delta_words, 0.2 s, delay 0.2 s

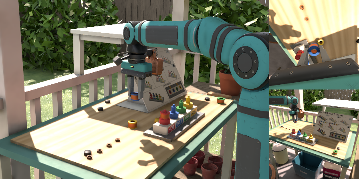R 12 359 1197, 0 100 -1, -77 0 64, 35. Base. Camera 517, 1 27 96, 100 -2 0

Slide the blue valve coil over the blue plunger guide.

R right 103 up 5 away 33 tipaway 0 close 4 B500500500
